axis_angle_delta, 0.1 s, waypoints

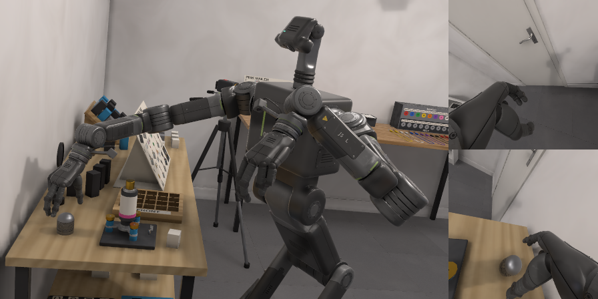R 641 -249 83, 0 0 -100, 90 44 0, 96, tips 15 -12 123, 23 105 125, 6 106 125, -10 40 66, -21 39 60. L 452 326 329, 0 0 -100, -98 -18 0, 45, tips 15 -17 124, 24 -76 125, 6 -77 125, -10 -40 66, -21 -39 59. Base. Camera 1132 1023 690, -62 -74 -27, -78 60 14

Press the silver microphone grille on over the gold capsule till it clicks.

right position: 0.0 -0.1 0.1; rotation: 0.10 -0.31 -0.95 0.8; thumb: 0.0 0.0 0.0; index: 0.0 0.1 0.0; middle: 0.0 0.0 0.1; ring: 0.0 0.0 0.0; little: 0.1 0.0 -0.1
left position: 0.0 0.0 0.0; rotation: 0.59 0.79 -0.18 0.3; gripper: 4.5; thumb: 0.0 0.0 0.0; index: 0.0 0.0 0.0; middle: 0.0 -0.1 0.0; ring: 0.0 0.0 -0.1; little: 0.1 0.0 0.0
base: 0.0 0.0 0.1
